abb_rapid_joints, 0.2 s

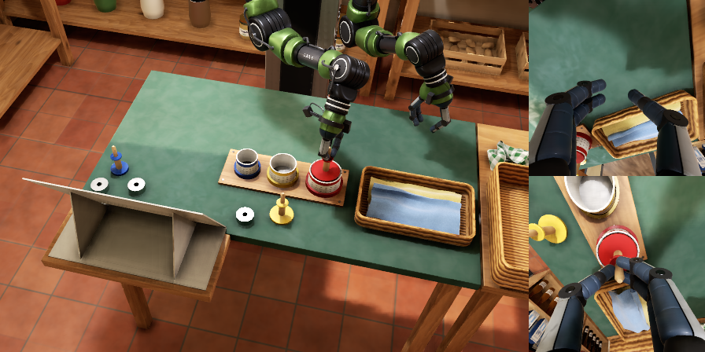R joints -47 34 75 -35 -88 -123, 539 186 139, 0 0 -100, -96 27 0, 1, tips 0 -10 145, 12 8 147, -12 8 147. L joints 34 -11 132 -16 -84 -158, 347 440 127, 0 0 -100, 50 86 0, 31, tips 0 25 145, 12 -23 146, -12 -23 147. Torso joints 690. Base. Camera 1524 223 1187, -63 -13 -76, -22 97 1
T_ROB_R: MoveAbsJ [-47.4,33.6,75.0,-34.8,-88.1,-122.5], vmax, fine, tool0;
T_ROB_R: g_MoveTo 0.7;
T_ROB_R: Set_thumb [0.0,-10.2,145.4];
T_ROB_R: Set_index [11.5,7.6,146.7];
T_ROB_R: Set_middle [-11.5,7.6,146.7];
T_ROB_L: MoveAbsJ [34.4,-11.1,132.3,-16.1,-83.9,-158.3], vmax, fine, tool0;
T_ROB_L: g_MoveTo 30.7;
T_ROB_L: Set_thumb [0.0,24.5,145.3];
T_ROB_L: Set_index [11.5,-23.2,146.5];
T_ROB_L: Set_middle [-11.5,-23.2,146.5];
Set_torso [689.6];
Set_base [0.0,0.0,0.0];

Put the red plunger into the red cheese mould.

T_ROB_R: MoveAbsJ [-47.4,33.3,73.6,-34.9,-86.6,-121.5], vmax, fine, tool0;
T_ROB_R: g_MoveTo 0.0;
T_ROB_R: Set_thumb [0.0,-6.6,144.1];
T_ROB_R: Set_index [11.5,4.6,145.4];
T_ROB_R: Set_middle [-11.5,5.7,145.4];
T_ROB_L: g_MoveTo 30.9;
T_ROB_L: Set_thumb [0.0,24.6,145.3];
T_ROB_L: Set_index [11.5,-23.6,146.8];
T_ROB_L: Set_middle [-11.5,-23.5,146.4];
Set_base [0.0,-0.1,0.0];
